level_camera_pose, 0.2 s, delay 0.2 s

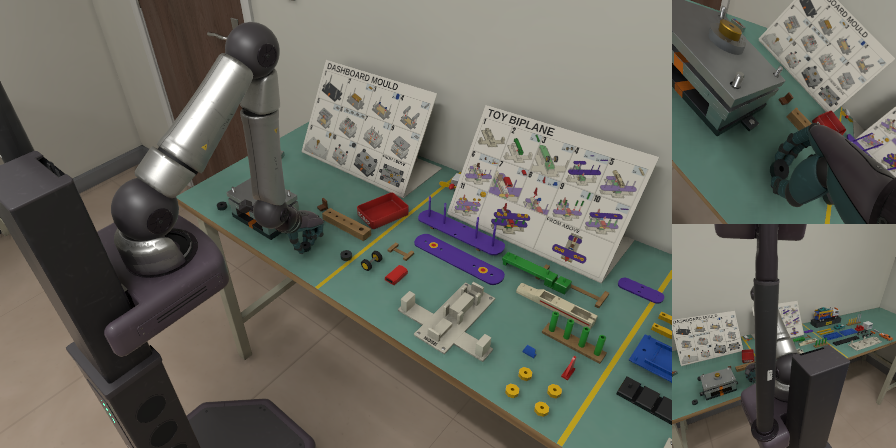R -154 923 1066, 3 100 4, 48 -5 88, 21, tips 15 28 124, 24 63 125, 6 65 125, -9 40 60, -21 40 55. Base. Camera 941, -5 63 78, 100 8 0
R461731517503600504548495588021t500500500i500500500m500500500r500500500l500500500 B500500500

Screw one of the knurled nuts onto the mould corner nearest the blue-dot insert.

R460710518503600503553496584007t501517495i498492497m500492497r500501497l500501497
